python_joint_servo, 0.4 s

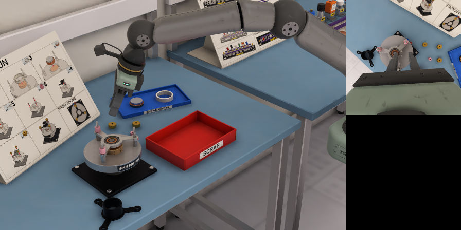R joints 27 48 -14 52 10 58 2, 665 -419 1043, 30 -25 -92, -64 -77 0, 29. Torso joints 494. Base. Camera 1445 669 1810, -58 -63 -51, -73 68 -2
arm.servo_j([0.465, 0.843, -0.252, 0.907, 0.177, 1.016, 0.034])
arm.gripper.move(0.029)
torso.move(0.494)
base.move(0.000, 0.000, 0.000)

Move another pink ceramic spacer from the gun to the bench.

arm.servo_j([0.317, 0.938, -0.327, 0.794, 0.128, 0.950, 0.279])
